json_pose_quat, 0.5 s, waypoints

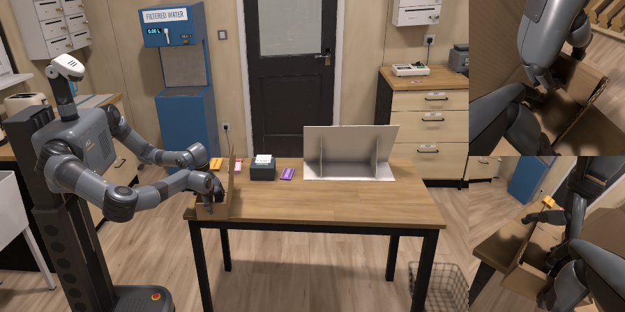R 518 51 850, 2 0 -100, 16 99 1, 28, tips 13 23 122, 25 64 122, 6 71 122, -15 74 121. L 481 145 841, -37 9 -93, -91 16 38, 96, tips 18 9 122, 29 -106 123, 6 -106 125, -18 -107 121. Base. Camera 806 -1220 1725, -12 89 -44, 99 9 -8
{"right": {"position": [0.518, 0.051, 0.850], "rotation": [0.012, 0.082, 0.997, 0.002], "gripper": 0.028, "thumb": [0.013, 0.023, 0.122], "index": [0.025, 0.064, 0.122], "middle": [0.006, 0.071, 0.122], "ring": [-0.015, 0.074, 0.121]}, "left": {"position": [0.481, 0.145, 0.841], "rotation": [0.114, 0.628, -0.754, -0.154], "gripper": 0.096, "thumb": [0.018, 0.009, 0.122], "index": [0.029, -0.106, 0.123], "middle": [0.006, -0.106, 0.125], "ring": [-0.018, -0.107, 0.121]}, "base": [0.000, 0.000, 0.000]}

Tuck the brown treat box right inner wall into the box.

{"right": {"position": [0.515, 0.049, 0.840], "rotation": [0.006, 0.082, 0.997, 0.002], "gripper": 0.001, "thumb": [0.019, 0.050, 0.115], "index": [0.024, 0.057, 0.120], "middle": [0.006, 0.063, 0.121], "ring": [-0.014, 0.066, 0.121]}, "left": {"position": [0.475, 0.146, 0.822], "rotation": [0.147, 0.616, -0.753, -0.179], "thumb": [0.017, 0.008, 0.123], "index": [0.029, -0.107, 0.123], "middle": [0.005, -0.112, 0.125]}, "base": [0.000, 0.000, 0.001]}
